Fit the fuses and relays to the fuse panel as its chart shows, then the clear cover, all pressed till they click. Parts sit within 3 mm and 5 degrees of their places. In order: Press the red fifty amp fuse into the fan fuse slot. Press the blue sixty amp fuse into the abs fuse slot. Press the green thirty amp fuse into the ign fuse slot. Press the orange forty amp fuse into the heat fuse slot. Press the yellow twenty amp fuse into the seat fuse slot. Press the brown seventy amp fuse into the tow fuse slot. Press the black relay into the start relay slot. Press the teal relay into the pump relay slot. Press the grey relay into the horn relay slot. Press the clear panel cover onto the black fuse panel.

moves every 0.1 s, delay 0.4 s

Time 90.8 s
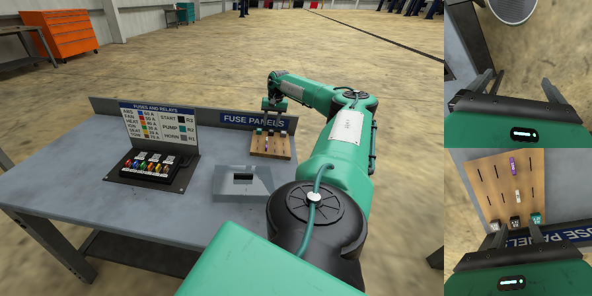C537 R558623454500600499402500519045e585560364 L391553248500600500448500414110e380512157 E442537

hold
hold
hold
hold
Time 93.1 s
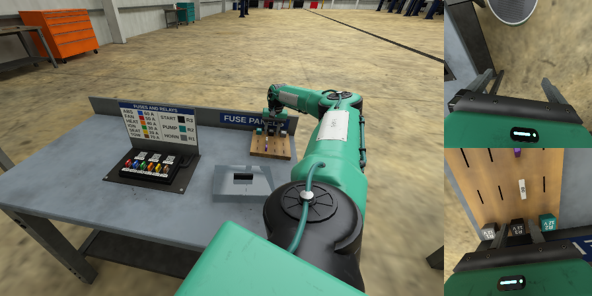C537 R562638457501600500402501519045e580562367 L391553248500600500448500414110e380512156 E442537

hold
hold
R500485499
R499471497
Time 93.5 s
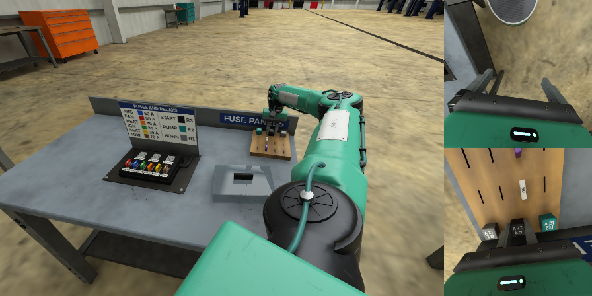C537 R562638457501600500402501519027e580562367 L391553248500600500448500414110e380512156 E442537

R493460488
R486458478
R477466468e523497486
R470478461
R465489457
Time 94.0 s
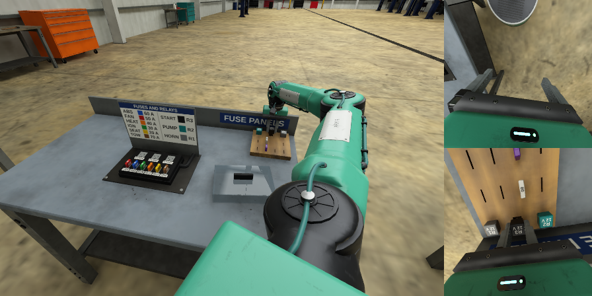C537 R561633457501600500402501519027e582561366 L391553248500600500448500414110e380512156 E442537

R465495456
R464498455499500501500
R465499454e509499492
R465499454e507502494
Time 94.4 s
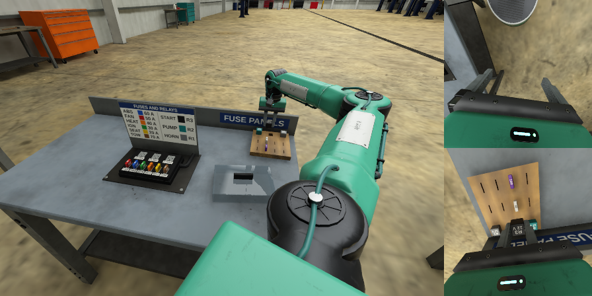C537 R552619446501600501402501519027e591559360 L391553248500600500448500414110e380512157 E442537

R464499454
R464500455
R465501455
R464500455
